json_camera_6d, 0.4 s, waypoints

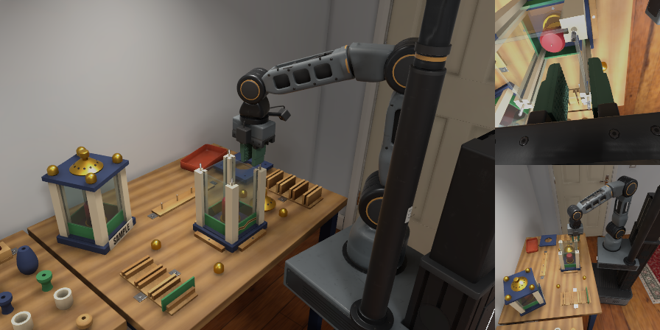R 13 -19 1078, -3 88 48, 76 33 -56, 24. Base. Camera 1516, 2 -88 -48
{"arm": {"position": [0.013, -0.019, 1.078], "rotation": [0.651, -0.349, 0.674, 0.759, 0.334, -0.559], "gripper": 0.024}, "base": [0.000, 0.000, 0.000]}

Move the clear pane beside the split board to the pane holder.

{"arm": {"position": [-0.003, 0.037, 1.086], "rotation": [0.651, -0.344, 0.677, 0.759, 0.332, -0.560], "gripper": 0.024}, "base": [0.000, 0.000, 0.000]}
